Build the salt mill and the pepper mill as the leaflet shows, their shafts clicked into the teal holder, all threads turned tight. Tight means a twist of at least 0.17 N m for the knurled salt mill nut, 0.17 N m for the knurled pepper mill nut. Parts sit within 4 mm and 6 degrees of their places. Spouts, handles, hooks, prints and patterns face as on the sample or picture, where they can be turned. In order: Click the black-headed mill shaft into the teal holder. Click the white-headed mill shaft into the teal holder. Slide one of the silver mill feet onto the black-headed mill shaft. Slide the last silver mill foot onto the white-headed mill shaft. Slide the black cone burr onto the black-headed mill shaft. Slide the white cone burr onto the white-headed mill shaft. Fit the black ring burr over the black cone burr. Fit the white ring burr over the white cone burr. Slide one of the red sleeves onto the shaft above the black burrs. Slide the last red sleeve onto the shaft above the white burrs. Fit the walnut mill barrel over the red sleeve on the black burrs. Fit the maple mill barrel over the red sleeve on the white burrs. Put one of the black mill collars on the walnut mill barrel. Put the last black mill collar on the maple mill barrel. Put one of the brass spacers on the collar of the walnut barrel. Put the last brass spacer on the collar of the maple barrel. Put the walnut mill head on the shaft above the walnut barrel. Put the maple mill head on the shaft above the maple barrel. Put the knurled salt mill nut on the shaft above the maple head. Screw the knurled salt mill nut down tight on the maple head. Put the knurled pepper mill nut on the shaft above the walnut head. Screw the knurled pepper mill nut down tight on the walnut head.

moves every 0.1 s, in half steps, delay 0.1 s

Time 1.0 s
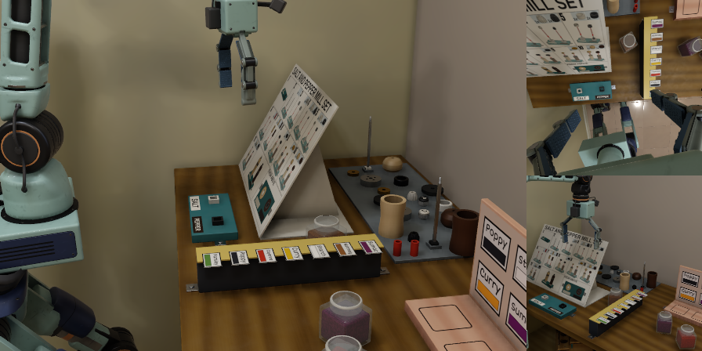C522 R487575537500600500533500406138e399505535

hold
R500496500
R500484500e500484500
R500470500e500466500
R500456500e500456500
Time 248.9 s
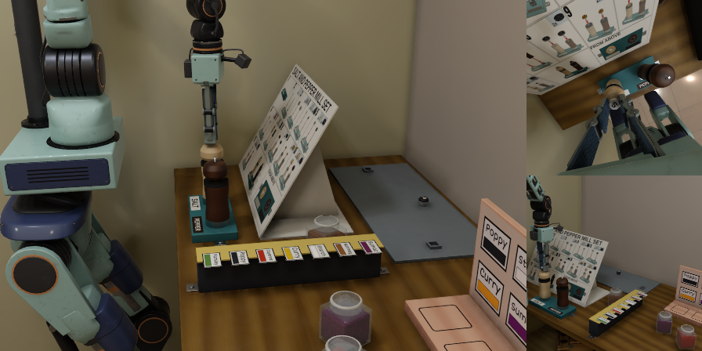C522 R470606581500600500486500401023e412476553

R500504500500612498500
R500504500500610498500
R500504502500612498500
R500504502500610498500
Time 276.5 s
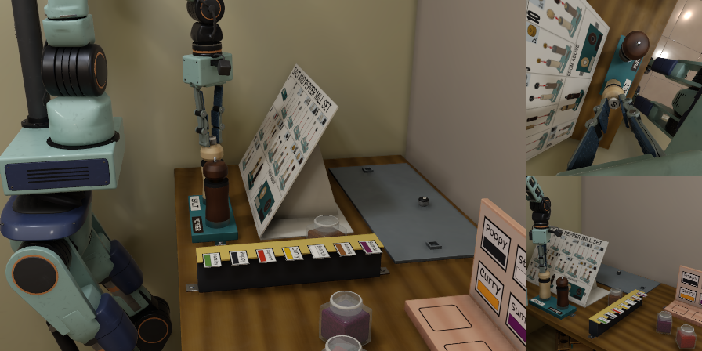C522 R470607582501600500416500445023e411476558

R502500498498614500500
R500500498498616500500
R499500496500614498500e497500507
R499500496500610498500
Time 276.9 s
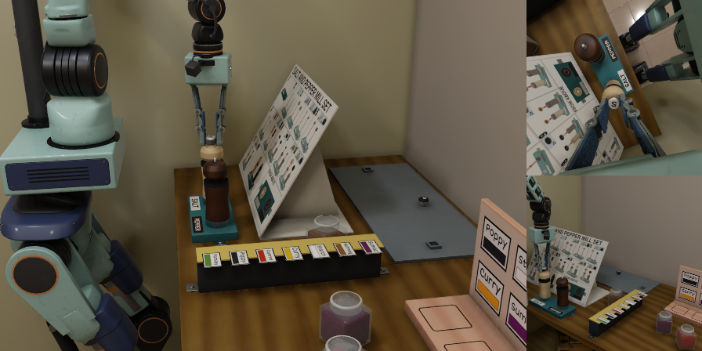C522 R470607582500600500403501526023e411476560

R497500496500602500500
R498500498500584500500
R497500496498552500500
hold
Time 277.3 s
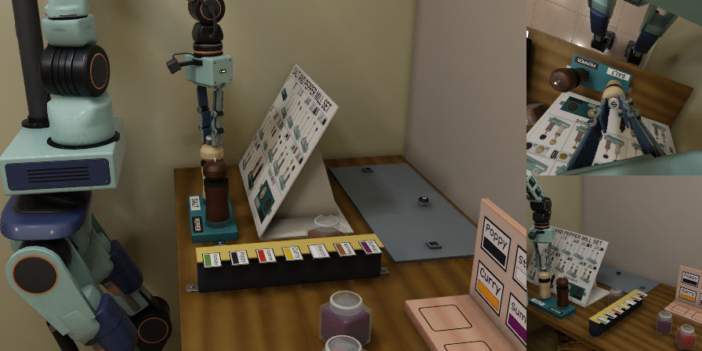C522 R470607581501600500436500577023e411476560

hold
hold
R498500498500500500510
hold
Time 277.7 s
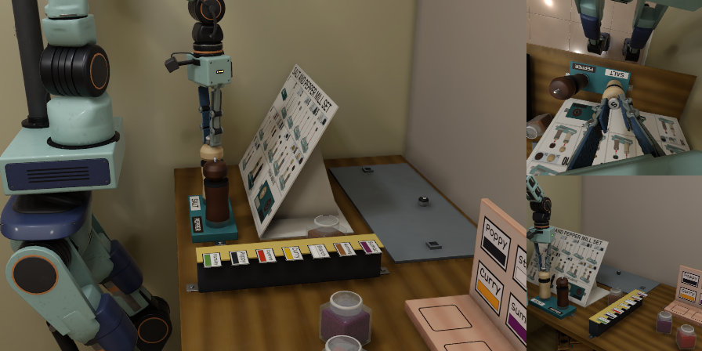C522 R470607581501600500444501583023e411476560

hold
hold
hold
hold
R500500500500460500500
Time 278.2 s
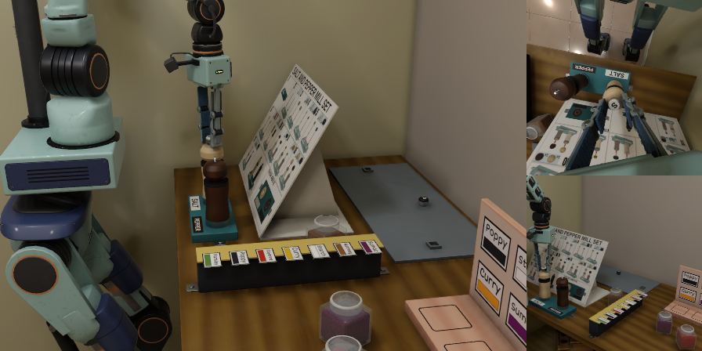C522 R470607581501600500444501583033e411476560

R500500500500418502500
R500500500500398502500
R500500500500392502500
R500500500500388502500
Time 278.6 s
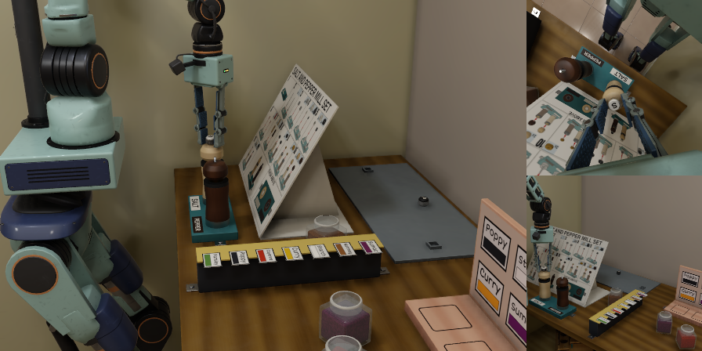C522 R470607581500600500407501537033e411476560

R500500500500388502500e498500500
R500500500500390500500
R500500500500390500500
R500500500500386502500
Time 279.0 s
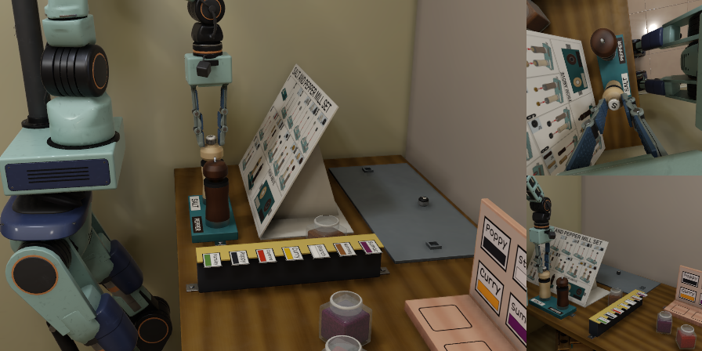C522 R470608581501600499406500467033e411476559

R502500500500388502500e503500504
R502500500500394502500
R500496500500408502505
R500474502500444500500e497504448
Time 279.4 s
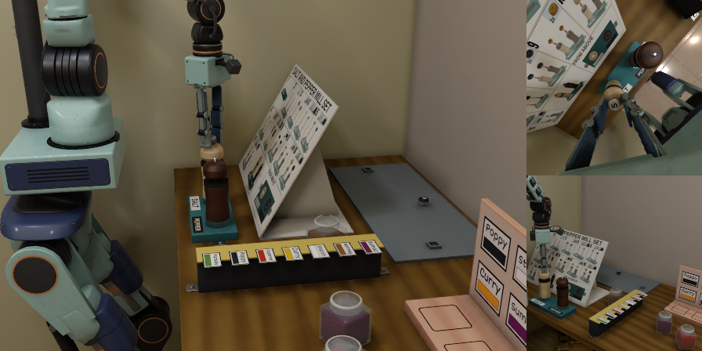C522 R470608581501600500461500408033e412476558

R508450501500478500500
R536436499499496496500
R565434501
R585436504497502494500
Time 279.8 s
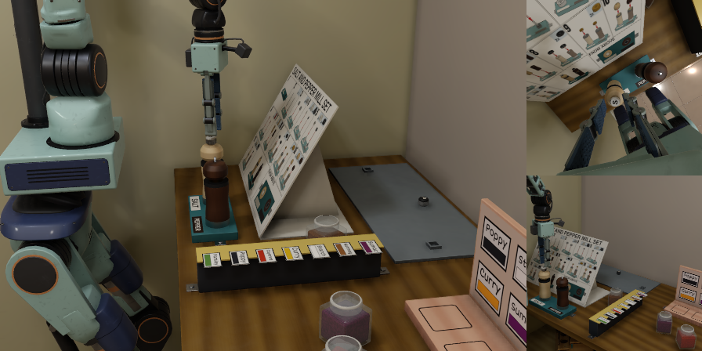C522 R473599581502600500486500401038e410477547

R593446503497500494500
R597452502499500492500e507498647
R600454506499500490500e515512658
R602458504499500490500e534524626
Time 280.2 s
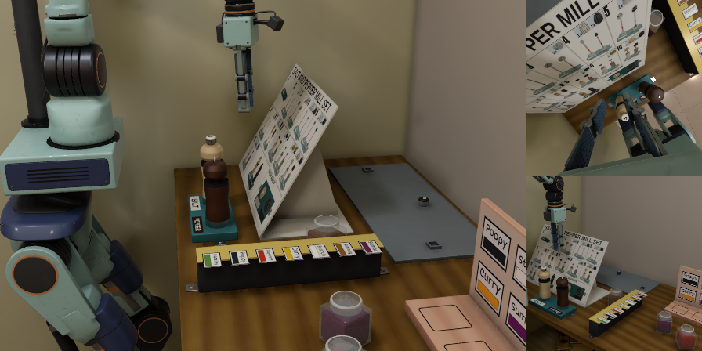C522 R495585582507600499485500401038e413477574

R605462501499498492500e554530595
R605466501501498492500e563530570
R607468503501500490500e566532553
R607474503499500490500e570536540
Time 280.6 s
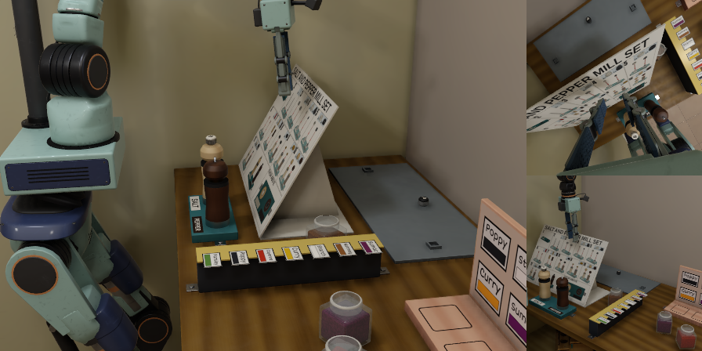C522 R515577582512599498486500401038e423482589

R607484503499498490500
R609504502498498488500
R605528501500500488500
R597548498500500488500e573556528
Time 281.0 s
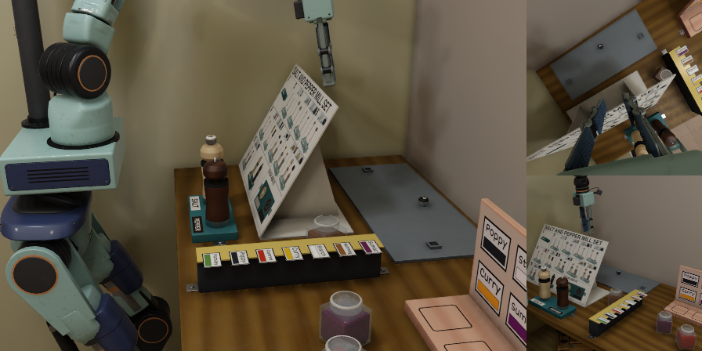C522 R538574582518598497487499401038e440491597

R588564495498500488500e566558527
R581574499498498488500e561564530
R577580499500498488500e558566522
R572584496500500488500e555568518
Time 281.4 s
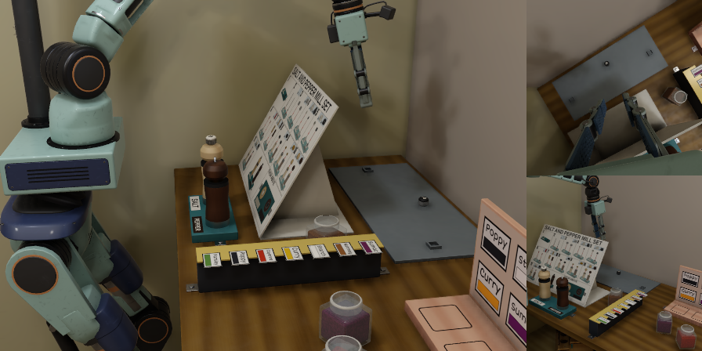C522 R558586582525597496487499401038e456505603

R568586494498500488500e551570517
R568588496498500488500e551576515
R566588499499500490500e548580509
R564590497501500490500e546578499
